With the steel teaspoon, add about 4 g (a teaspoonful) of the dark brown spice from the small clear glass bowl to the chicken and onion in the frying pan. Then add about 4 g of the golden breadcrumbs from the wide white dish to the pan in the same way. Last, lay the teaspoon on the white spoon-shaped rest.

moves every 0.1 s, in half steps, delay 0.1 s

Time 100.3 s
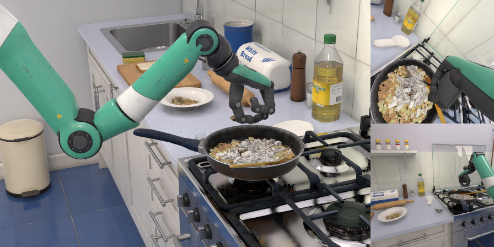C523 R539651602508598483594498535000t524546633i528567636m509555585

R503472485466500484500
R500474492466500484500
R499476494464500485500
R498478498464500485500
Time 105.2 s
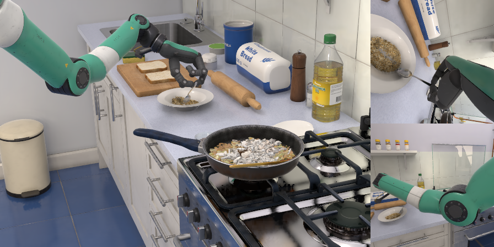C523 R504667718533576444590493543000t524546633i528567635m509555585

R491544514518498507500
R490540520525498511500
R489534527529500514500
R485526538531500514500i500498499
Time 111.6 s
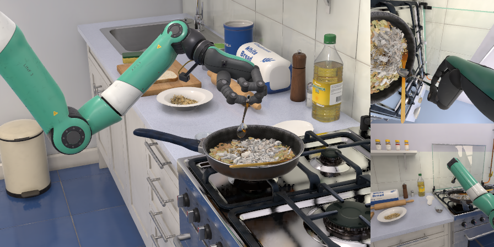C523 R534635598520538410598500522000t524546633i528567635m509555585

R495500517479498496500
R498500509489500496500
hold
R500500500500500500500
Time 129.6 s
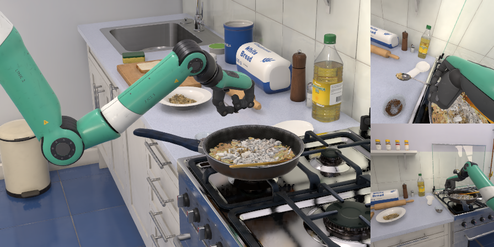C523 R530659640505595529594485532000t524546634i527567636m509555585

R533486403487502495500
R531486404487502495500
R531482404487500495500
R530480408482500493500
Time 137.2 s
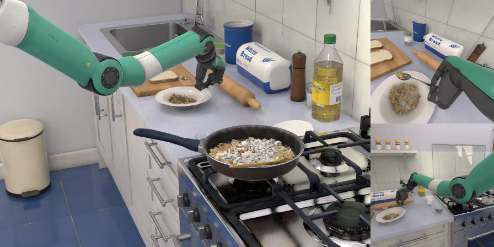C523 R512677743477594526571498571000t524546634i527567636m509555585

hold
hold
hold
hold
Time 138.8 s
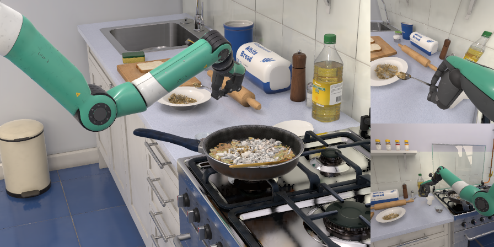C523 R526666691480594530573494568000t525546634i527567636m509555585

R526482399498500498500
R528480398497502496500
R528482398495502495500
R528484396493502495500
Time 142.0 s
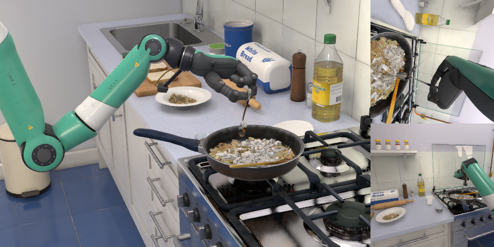C523 R536634606563543435574493566000t524546634i527567636m509555585

hold
hold
hold
hold
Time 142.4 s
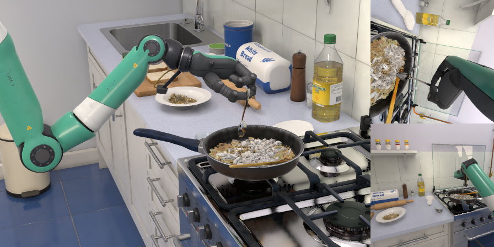C523 R536634606563542435574493566000t524546634i527567636m509555585

hold
R501498516500500502500
R501494535503500505500
R500488557508500509500
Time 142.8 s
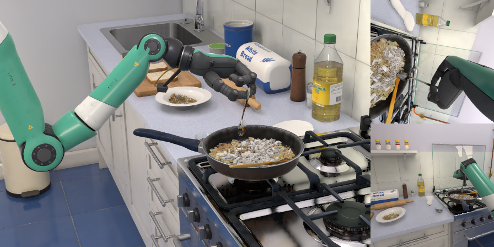C523 R536634608562543435574493566000t524546634i527567636m509555585

R499484576512502510500
R500486588512502510500
R498488590513500512500
R492496591512500510500
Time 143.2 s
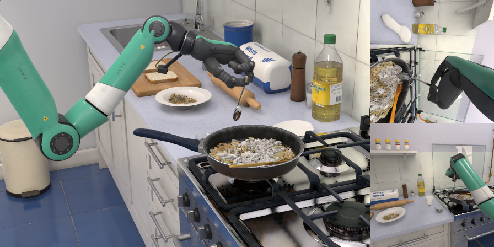C523 R536632626558553438576493565000t524546634i527567636m509555585

R488504592512498508500
R482512591512496508500
R480516592511494506500
R478520592511494506500
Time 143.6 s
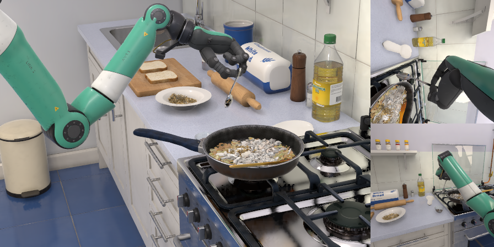C523 R533633647555562444575492566000t524546634i527567636m509555585

R478522590511494506500
R478522590511494506500
R478522592511494506500
R480522592511494506500
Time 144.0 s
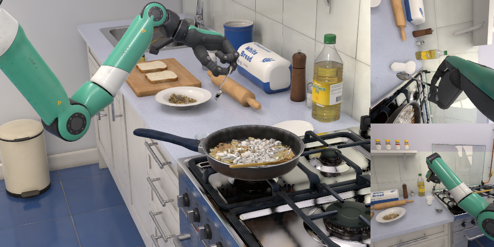C523 R528639668555568451573490568000t524546634i527567636m509555585

R480522592511494506500
R478522592511494506500
R478522592511494504500
R478522592511494504500
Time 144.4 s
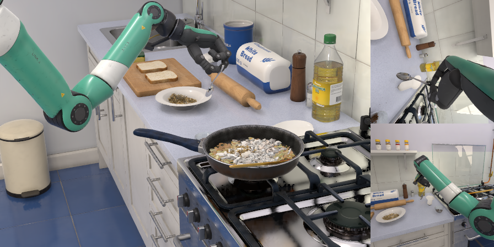C523 R523644689553574459571488569000t524546634i527567636m509555585

R478522592511494506500
R478524592511494506500
R480524592513494505500
R479530586513494505500
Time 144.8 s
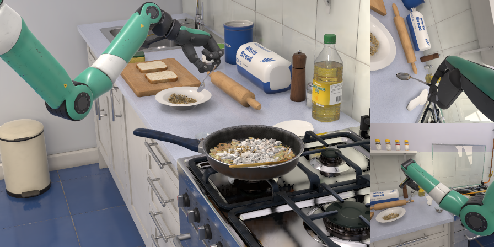C523 R518650710552579467569485571000t524546634i527567636m509555585

R481540577511494506500
R487554556509496504500
R492566530507498505500
R497564513507498503500
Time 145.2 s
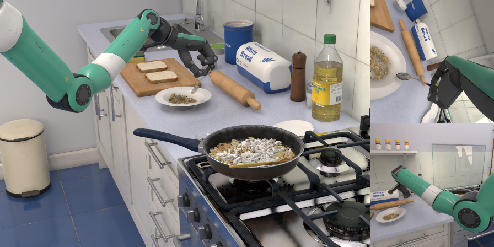C523 R515660725549583474568483571000t524546634i527567636m509555585

R499558504507498503500
R496552503510498508500
R491548508515500513500
R482540520520500516500
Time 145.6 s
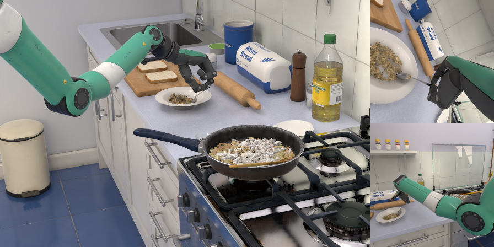C523 R514673727545587479568481571000t524546634i527567636m509555585

R470534533525500521500
R465526540527500523500
R465520538525500521500
R475516528525500521500
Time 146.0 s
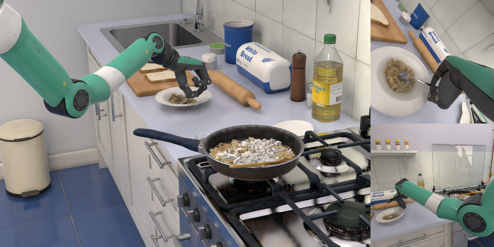C523 R506680736531595496572479567000t524546634i527567636m509555585

R489512515528500525500
R498510502526500527500
R505508495521502530500
R511504492517502533500
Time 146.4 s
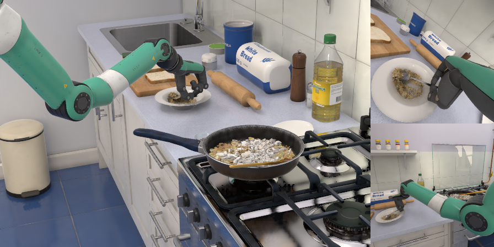C523 R503683739512598514576482563000t524546634i527567636m509555585

R511500492515502534500
R515486493511502532500
R519468494508502529500
R517466494506500521500
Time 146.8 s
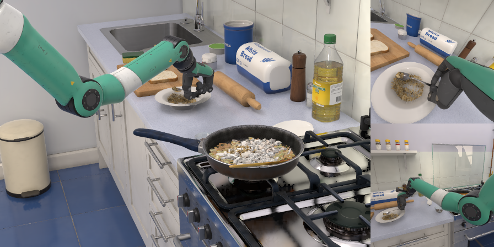C523 R505681738488596524580495560000t524546634i527567636m509555585

R511474496503500516500
R507486496500500510500
hold
R500500500500500500500
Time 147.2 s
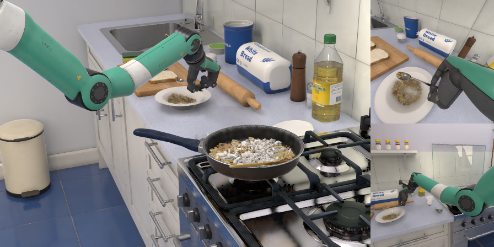C523 R507677737478594526580502560000t524546634i527567636m509555585

hold
hold
hold
hold
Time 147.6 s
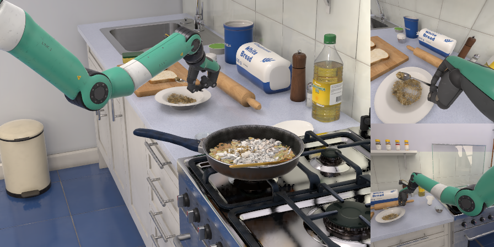C523 R507677737478594526580502560000t524546634i527567636m509555585

hold
R505498485
R509494465
R518486439502502500500
R524482419
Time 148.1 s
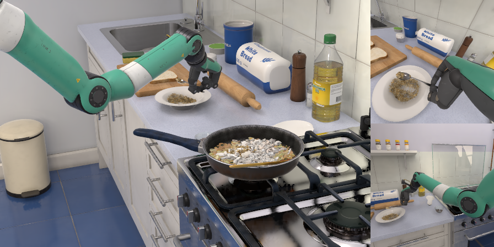C523 R508676732479594527580501560000t524546634i527567636m509555585

R528482406502502498500
R528480406
R527480405
R529480404500502500500
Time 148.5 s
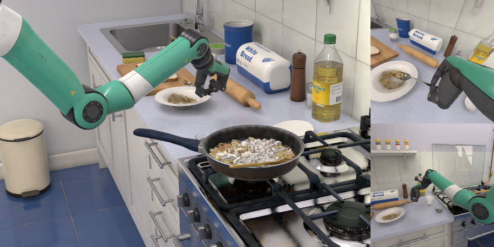C523 R514671711481594529581499558000t524546634i527567636m509555585

R529482404502502500500
R527482405
R527482405500500500500
R530480406500502498500
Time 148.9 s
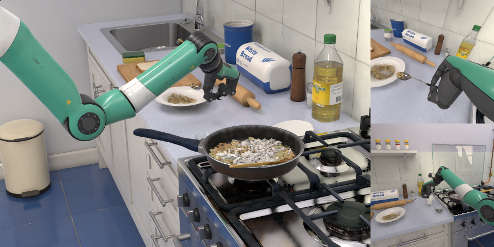C523 R520667690482594530582497557000t524546634i527567636m509555585

R529480404500502498500
R527482403498502498500
R529484402495502497500
R529484402495502497500
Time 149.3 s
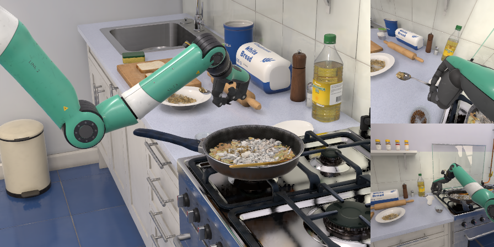C523 R527663668485594530583496556000t524546634i527567636m509555585

R529484402493504495500
R527484403491504494500
R527486403491504494500
R527488403491504496500
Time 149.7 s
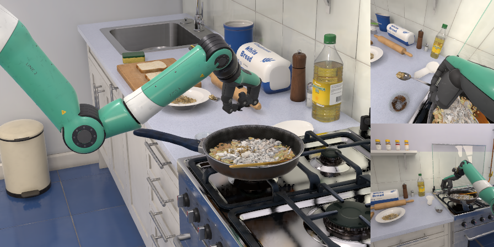C523 R533660646490596525584495554000t524546634i527567636m509555585

R527488403489504494500
R527486401489504494500
R525486403491504494500
R525486403491502494500
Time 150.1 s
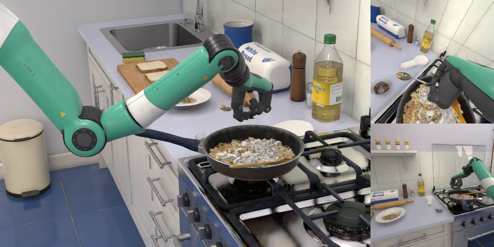C523 R539657623495598519586495552000t524546634i527567636m509555585

R525484405486502493500
R523480412482504490500
R516474431475504487500
R510470449470504484500
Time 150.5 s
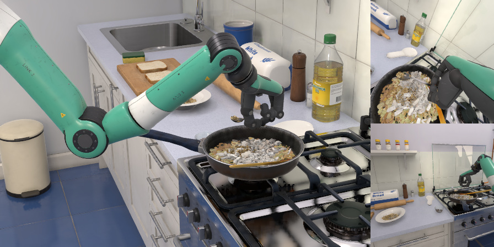C523 R544653602502600508586494550000t524546634i527567636m509555585

R505470466468502482500
R501472477466502483500
R501472484466502483500
R498474488468502482500
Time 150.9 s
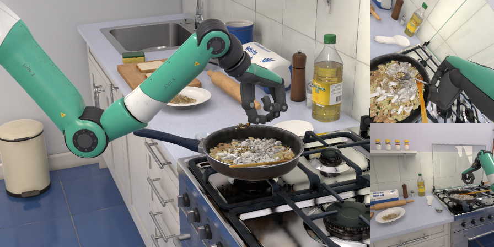C523 R546647594515597483587495550000t524546634i527567636m509555585

R495476495468502482500
R494478499468500482500
R491480504468500482500
R488484511468502482500
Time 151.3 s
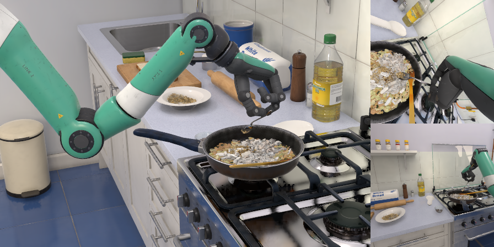C523 R545641591528587460586495550000t524546634i527567636m509555585

R486484519469500480500
R484486522469500480500
R482488524469500480500
R482490524469500480500
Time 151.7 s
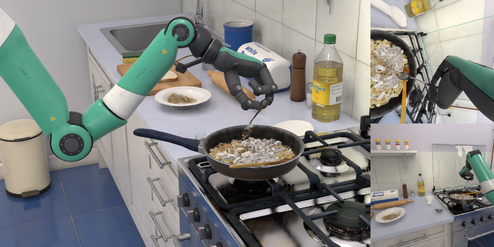C523 R543637594540570441586494551000t524546634i527567636m509555585

R481494524469500480500
R481496524470500482500
R486498521476500484500
R491502514483500489500
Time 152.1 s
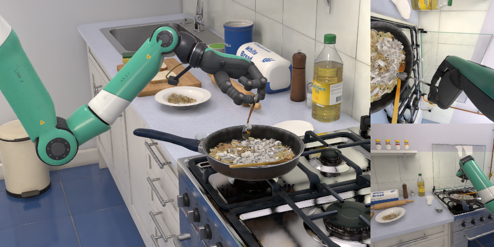C523 R539634599548549427585494552000t524546634i527567636m509555585

R495502507491500494500
R498500502
hold
hold
R504500507506506501500
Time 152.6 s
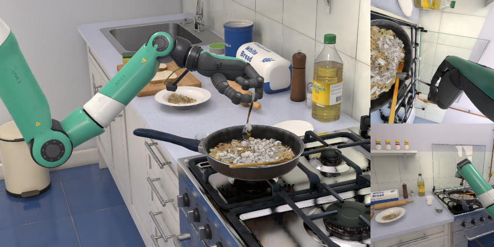C523 R538634601550542425585493553000t524546634i527567636m509555585

R505502515512514500500
R509504523516520501500
R510506529521526502500
R511506532525528501500
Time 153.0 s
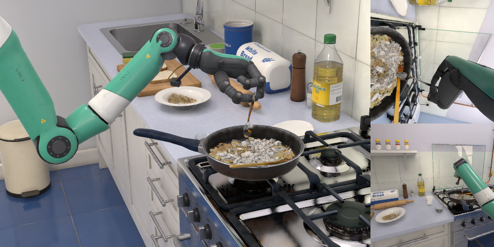C523 R539635603543549424589489544000t524546634i527567636m509555585

R509508533525528501500
R506510531525528501500
R504510532525528501500
R504510532525528501500
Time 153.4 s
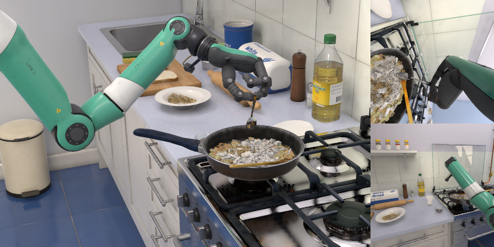C523 R540638611526563427597484520000t524546634i527567636m509555585

R505512534525528501500
R505514534525528501500
R505514534525528501500
R503514534527528501500
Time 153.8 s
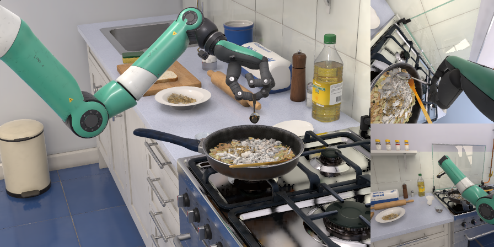C523 R541641618510576436598483495000t524546634i527567636m509555585

R501516535527526501500
R501518535525526501500
R503518534525526501500
R503518534527526503500
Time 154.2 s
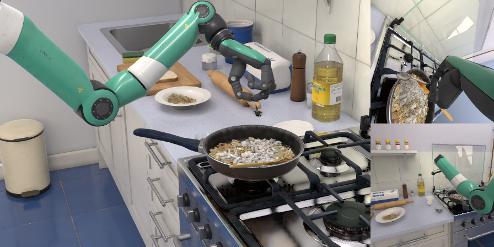C523 R541646627498587451595487471000t524546634i527567636m509555585

R503518532527526503500
R503518534527526501500
R503520534527526501500
R501520535527526501500
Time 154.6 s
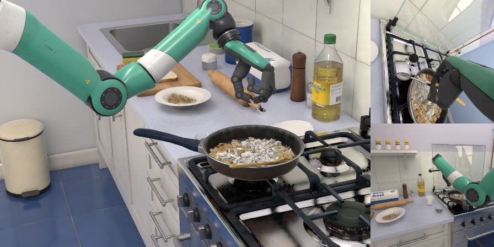C523 R541650635489595472587496451000t524546634i527567636m509555585

R501520536527526501500
R501524536527526501500
R501524536527528501500
R500524539524530499500
